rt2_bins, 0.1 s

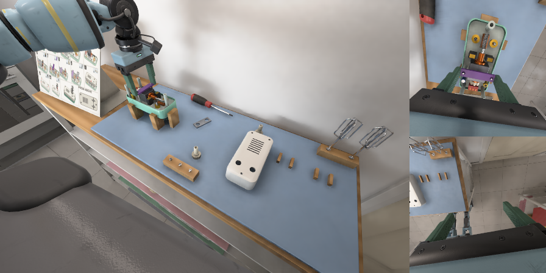R 417 -350 297, -1 0 -100, 0 -100 0, 110. L 545 433 138, 0 0 -100, -99 12 0, 75. Base. Head 25 48. Camera 186 33 427, 61 28 -74, 42 -91 0

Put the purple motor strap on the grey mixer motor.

0 128 128 128 128 128 128 0 128 128 127 128 128 128 93 128 128 128 128 128
